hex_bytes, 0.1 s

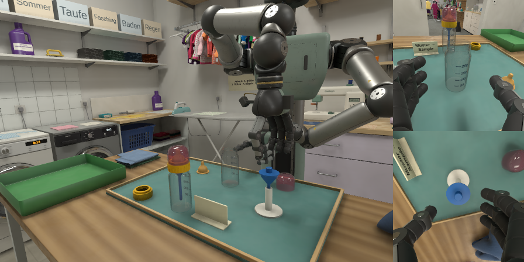R 175 159 550, 1 100 -1, 78 0 62, 65, tips 0 -42 145, 23 41 147, 0 41 147, -23 41 147. L 172 231 774, -84 17 -51, -52 0 86, 95, tips 0 57 145, 23 -56 147, 0 -56 147, -23 -56 147. Base. Camera 337, -1 19 98, 100 5 0

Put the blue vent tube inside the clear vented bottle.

80B7FC85180B8078007AE8008008008008008008008008008008008007C47F98638008008005048007E4800800836801800837801800830801800800800
